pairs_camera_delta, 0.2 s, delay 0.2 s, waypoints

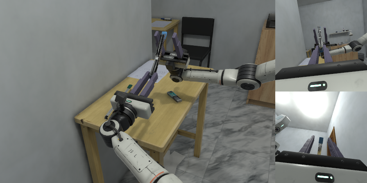R 103 -202 819, -32 -47 -82, -87 -20 45, 59. L 47 -52 778, 46 -66 60, 87 20 -45, 18. Camera 1343, -5 -87 -49

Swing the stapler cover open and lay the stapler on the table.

R: position x=+12 y=+1 z=+18 rotation rx=+0.1 ry=+0.1 rz=+0.1 grip=+1 | L: position x=+0 y=+0 z=+0 rotation rx=-0.1 ry=-0.1 rz=+0.1 grip=-18
